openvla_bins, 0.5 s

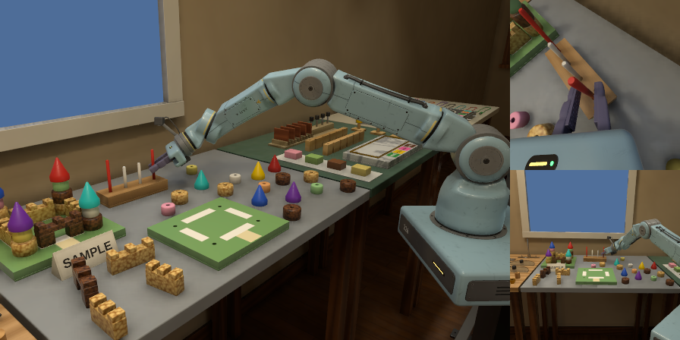R -281 -12 1165, -82 57 -7, -28 -30 91, 22. Camera 439, 1 -95 -33

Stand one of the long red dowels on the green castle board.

129 131 127 128 128 128 0
